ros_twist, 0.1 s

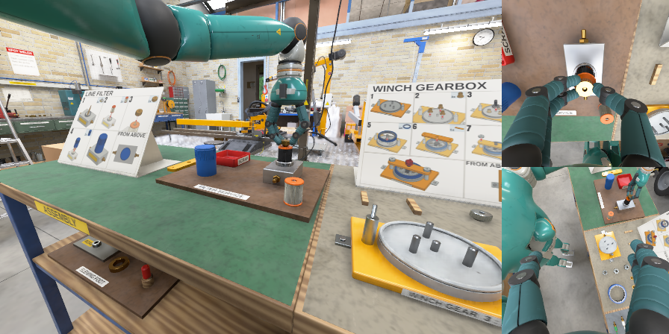R 366 -109 467, -10 62 -78, 99 17 1, 126, tips 0 -75 146, 12 74 147, -12 74 147. L 594 368 121, 1 -1 -100, 27 -96 1, 16, tips 0 18 145, 12 -15 146, -12 -16 146. Base. Head 46 17. Camera 173 67 204, 66 69 -30, 72 -70 0

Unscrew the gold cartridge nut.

right_twist: {linear: {x: 0.000, y: 0.000, z: 0.000}, angular: {x: 0.00, y: 0.00, z: 0.00}}
right_gripper: {position: 0.126}
right_thumb: {thumb_x: 0.000, thumb_y: 0.000, thumb_z: 0.000}
right_index: {index_x: 0.000, index_y: 0.000, index_z: 0.000}
right_middle: {middle_x: 0.000, middle_y: 0.000, middle_z: 0.000}
left_twist: {linear: {x: 0.004, y: 0.006, z: 0.000}, angular: {x: -0.01, y: 0.00, z: 2.16}}
left_gripper: {position: 0.002}
left_thumb: {thumb_x: 0.000, thumb_y: 0.000, thumb_z: 0.000}
left_index: {index_x: 0.000, index_y: 0.000, index_z: 0.000}
left_middle: {middle_x: 0.000, middle_y: 0.000, middle_z: 0.000}
cmd_vel: {linear: {x: 0.000, y: 0.000}, angular: {z: 0.00}}
head: {pan: 0.00, tilt: 0.00}
